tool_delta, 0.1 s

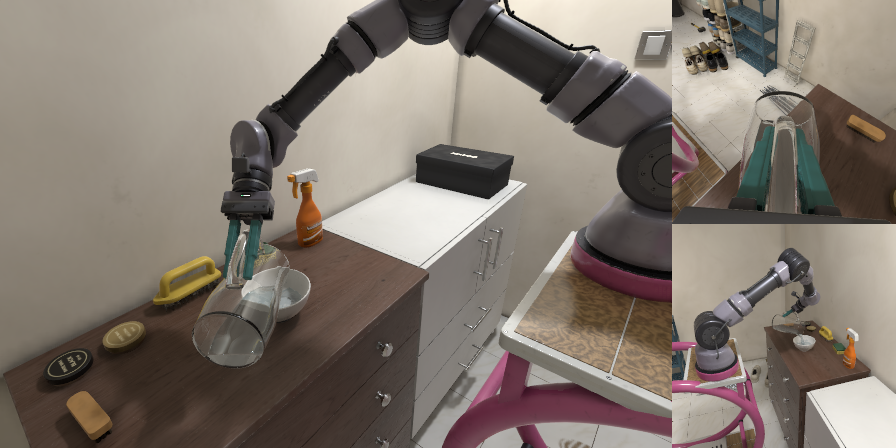R -171 334 506, -8 64 -76, -100 0 10, 21. Camera 1367, -2 45 89, 100 4 0

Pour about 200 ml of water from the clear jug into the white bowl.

R501500497500501500479
